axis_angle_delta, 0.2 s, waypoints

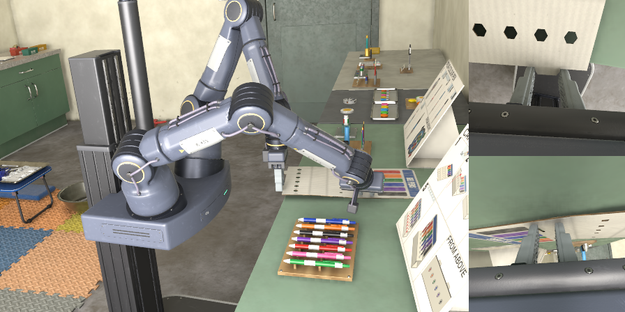R 587 116 19, 4 77 -64, -100 5 0, 20. L 335 114 22, 0 0 -100, 16 -99 0, 30. Base. Camera 734 -1238 640, -35 87 -34, 94 34 -8

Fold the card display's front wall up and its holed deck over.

right position: 0.0 -0.1 -0.7; rotation: 0.18 -0.41 -0.89 0.1
left position: 0.5 0.0 3.0; rotation: 0.81 0.57 0.15 0.1; gripper: 2.1
base: 0.0 0.0 0.0
